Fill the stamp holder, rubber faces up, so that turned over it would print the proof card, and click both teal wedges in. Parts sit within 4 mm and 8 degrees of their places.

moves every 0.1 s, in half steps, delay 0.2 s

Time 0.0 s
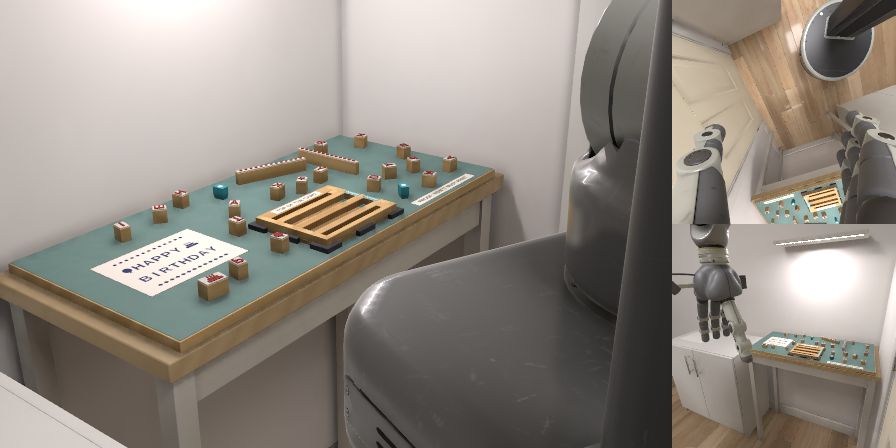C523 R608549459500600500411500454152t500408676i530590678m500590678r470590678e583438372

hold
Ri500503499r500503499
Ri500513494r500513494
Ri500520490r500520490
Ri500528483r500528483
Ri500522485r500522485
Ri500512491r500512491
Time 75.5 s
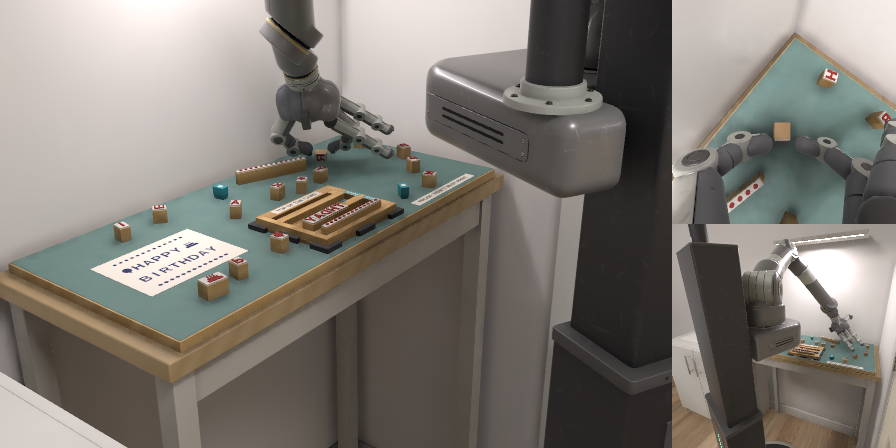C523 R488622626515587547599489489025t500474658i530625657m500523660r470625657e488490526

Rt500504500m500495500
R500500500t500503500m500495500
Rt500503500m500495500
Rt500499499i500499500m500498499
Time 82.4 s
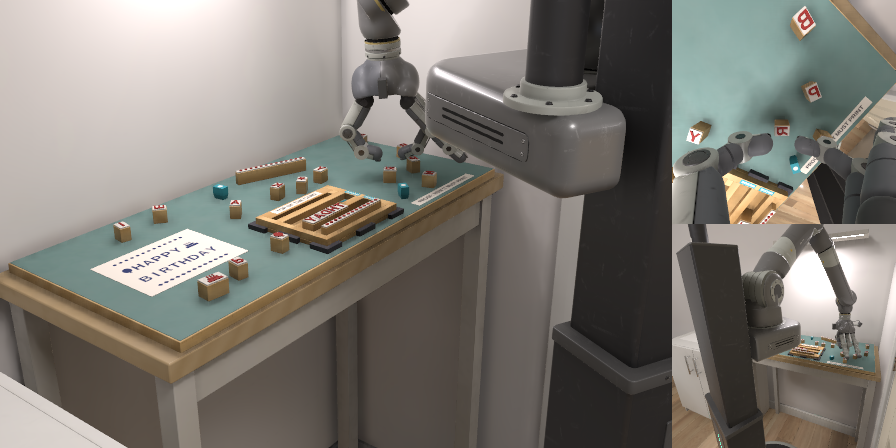C523 R519616597508600499599492488025t500474658i530622659m500523660r470619662e519465543

hold
R501512502500496500500
R499524502500494500500
R498524501
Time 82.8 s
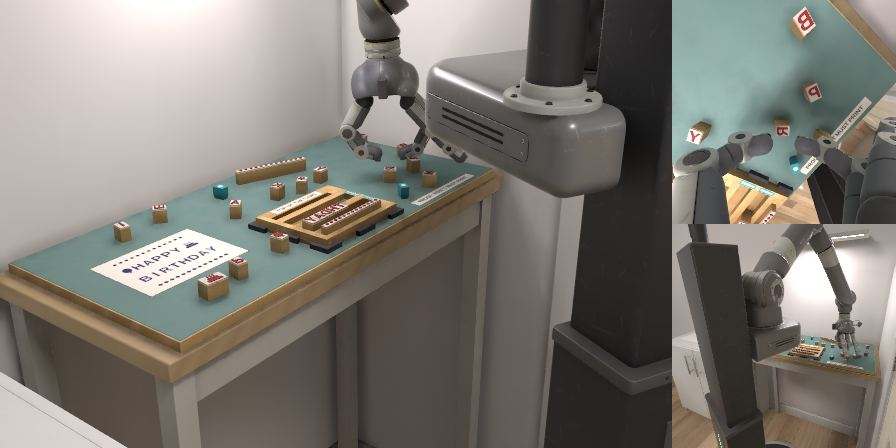C523 R519616597508600499599492489025t500474658i530622659m500523660r470619662e519464543

R502518499t500504500i500503497m500496500
R502510499t500505500e505506511
R500506500t500505500m500495500
Rt500504500i500503497m500496500
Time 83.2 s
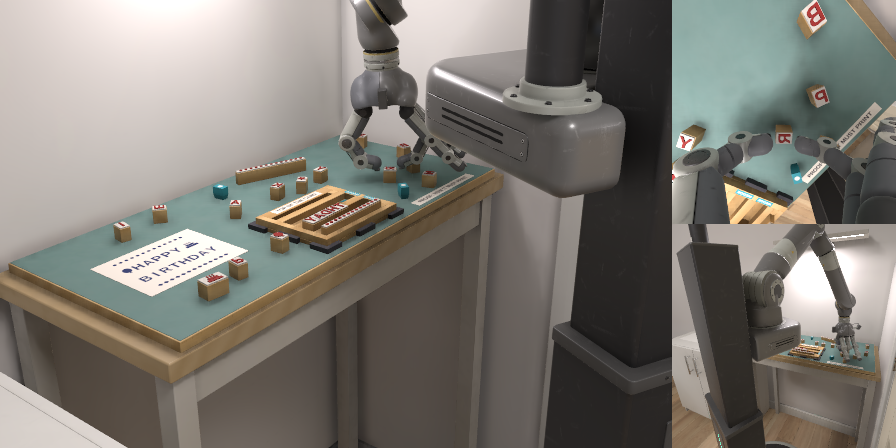C523 R519620597508600499599492491024t500475658i530622659m500523660r470619662e518468545

Rt500503500m500496500
Rt500499499i500503497m500498499r500505495
Rt500500498i500501499m500496497r500503497
Ri500498501r500501500
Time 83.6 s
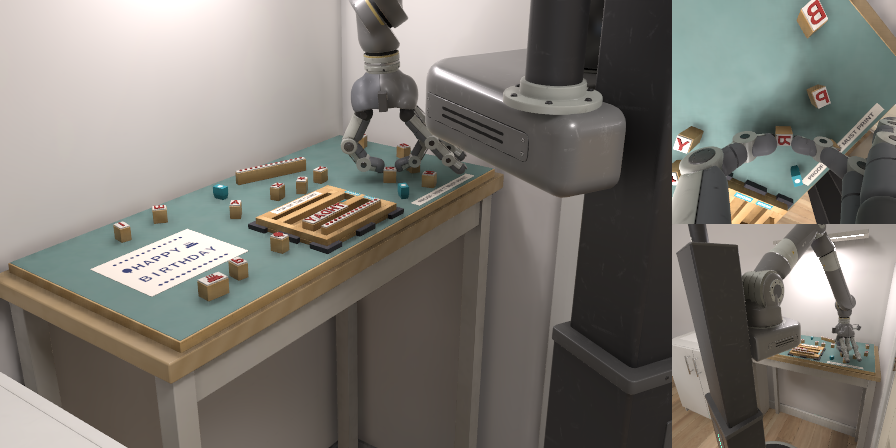C523 R519621597508600500599492491016t500479658i530621660m500519660r470619662e519468546

R500498500t500503499i500497502m500496499r500499501
R500494500i500498502r500499501
R502486499i500499501m500495499r500496503
R499478498t500504499i500499500m500494498r500495504
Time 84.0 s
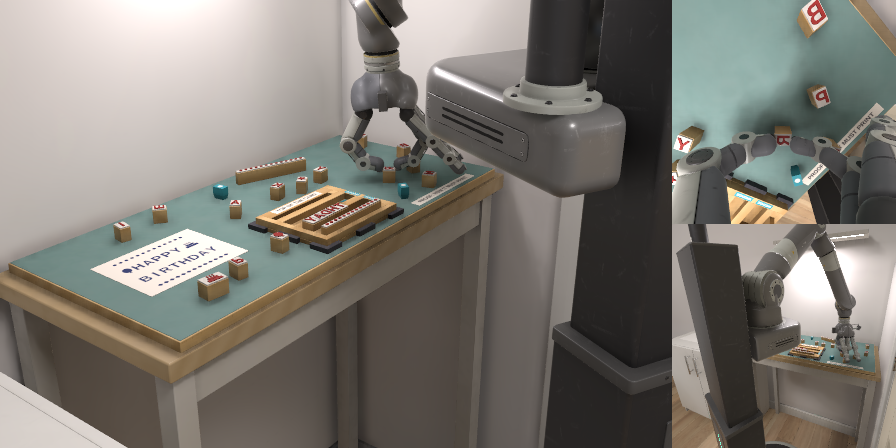C523 R519621597508600500599492491015t500479657i530614666m500517659r470618663e519468546

R495466491500504500500t500505498i500497502m500493497r500494504
R491460478498508499500i500496502m500493497r500494504
R479462450499520498500i500492505m500492497
R466472420499530498500i500492505r500493504
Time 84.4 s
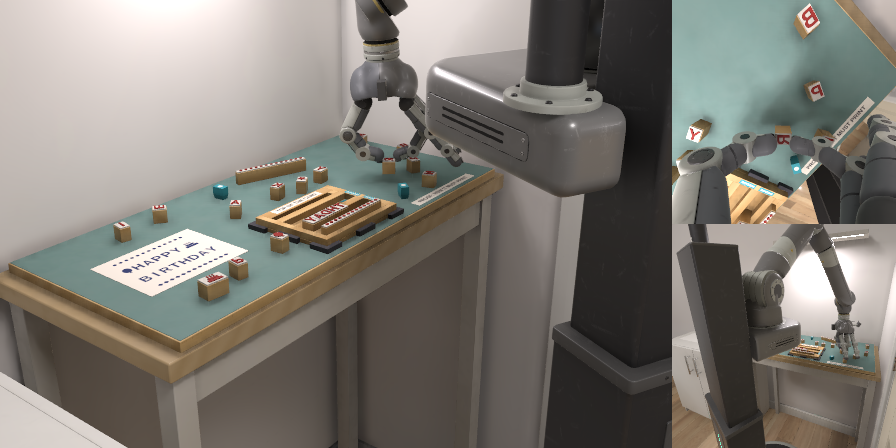C523 R518615596508600499599492489014t500479658i530612667m500517660r470612667e519464543

R456486402499538496500i500492505r500493504
R454496393499542496500i500494503m500492496r500493504
R453502391499542496500r500494503
R455502397497540497500i500497501r500495503
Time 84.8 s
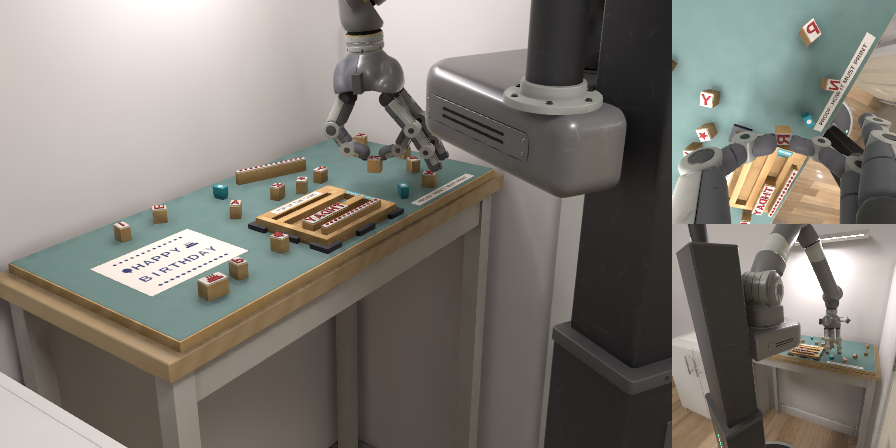C523 R511610578509600497593490465014t500479658i530603673m500517660r470604672e514458530

R464504413498532499500i500496502r500496502
R475506438498524499500i500496502r500496502
R486506467498514499500
R495504489
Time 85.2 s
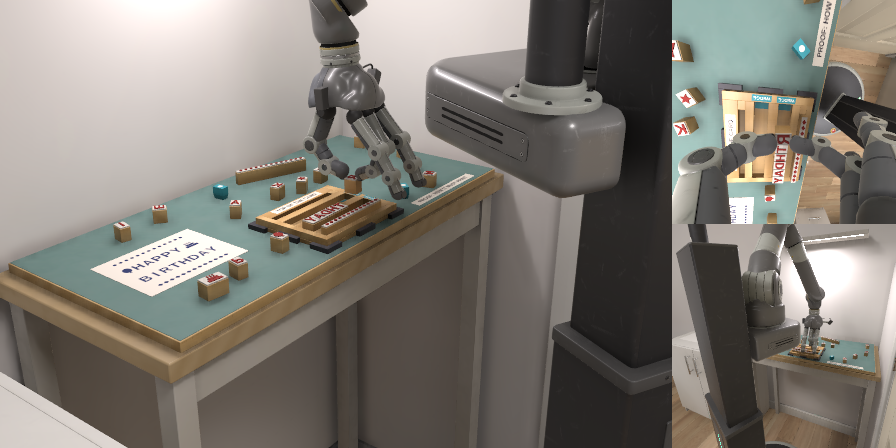C523 R501611557509599494580489441014t500479658i530598675m500517660r470599675e507456515

hold
hold
hold
hold
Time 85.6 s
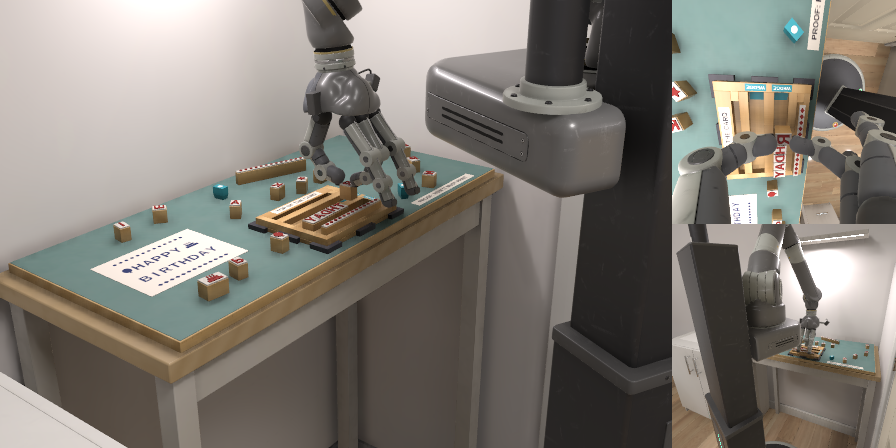C523 R500611554510599492578488438014t500479658i530596676m500517660r470597676e505456512

R498510501496500495500
R496522501491500490500
R496524501
R500518500
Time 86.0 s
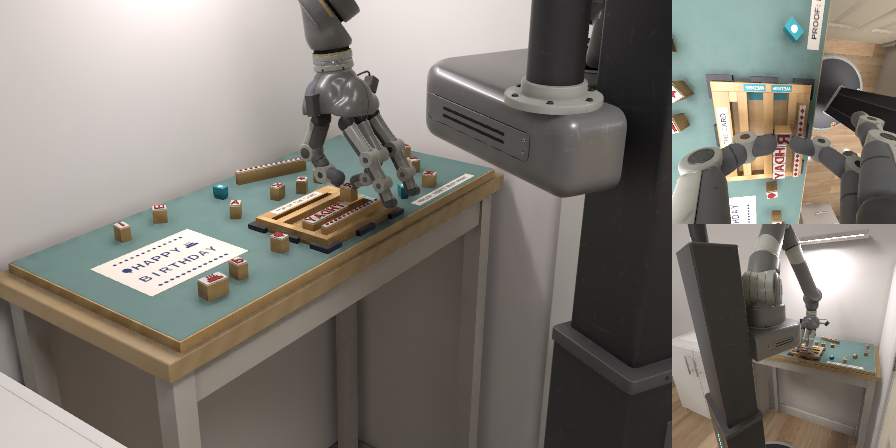C523 R500613554512599490577485439014t500479658i530596676m500517660r470597676e504458513

R501508498503500503500
R501504498506500507500
R499504498507500510500
R501504498508500512500
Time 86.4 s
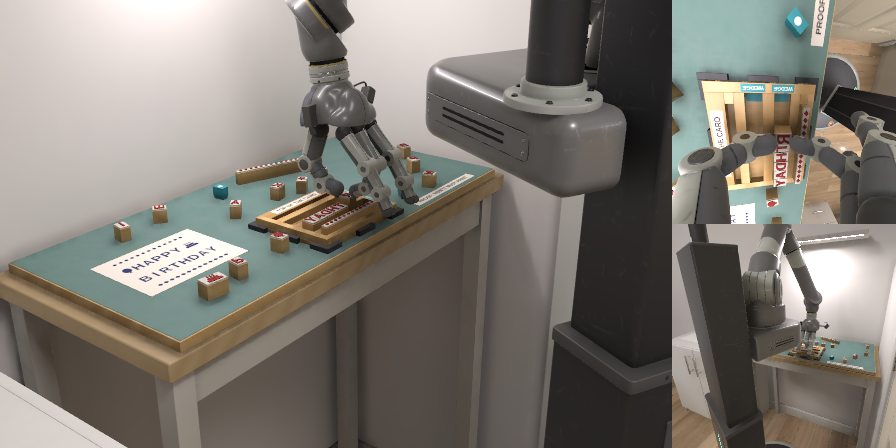C523 R500616554513599490577484439014t500479658i530596676m500517660r470597676e501462515

R501504496
R501506496503500503500t500504499i500499500m500494497r500499500
R499506498t500501500m500498499
R500504500t500499500i500501500m500501500r500501500
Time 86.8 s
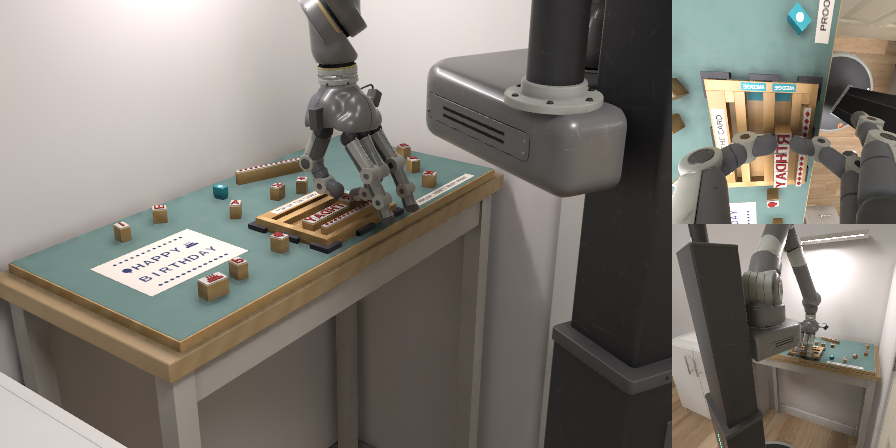C523 R500617553506600494578492438014t500479658i530596676m500517660r470596676e505459517

Rt500498500i500501500m500502500r500501500
Rt500497500m500503500
Rt500499500i500511494r500511494
Ri500517490r500519488
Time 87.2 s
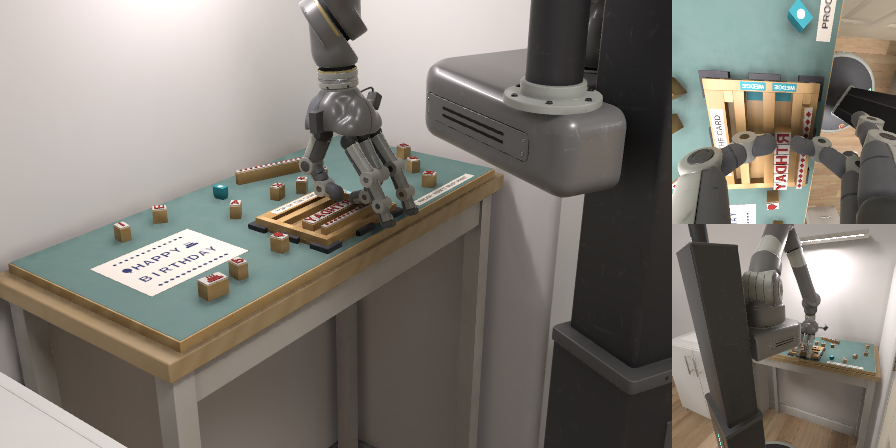C523 R500618553506600494578492438016t500478658i530596676m500518660r470597676e504459517

Ri500516490r500520487
R500494500i500515489r500514490
R498488501t500497500i500513490m500504500r500511492
R491480498t500495500i500510492m500505500r500507494
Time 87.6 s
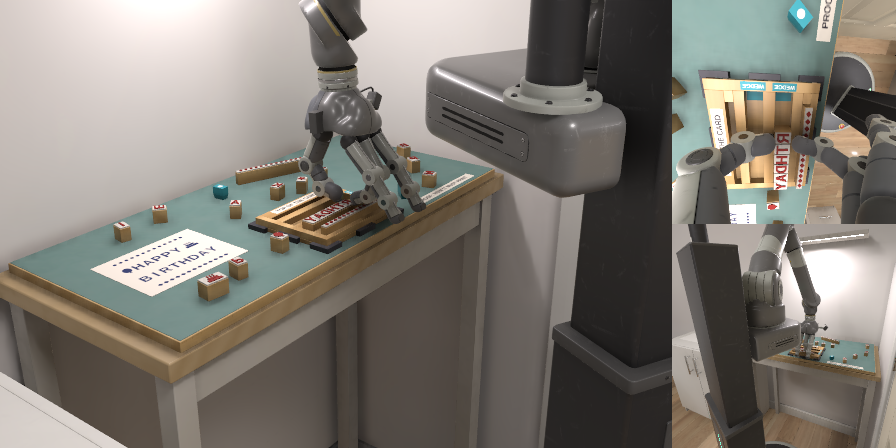C523 R500618553506600494578492438019t500477658i530612667m500520660r470615665e505459517

R480476496498504501500i500506495
R450478492498508501500e495496476
R419484487497514503500e484506474
R399492484495518504500i500501499r500501499
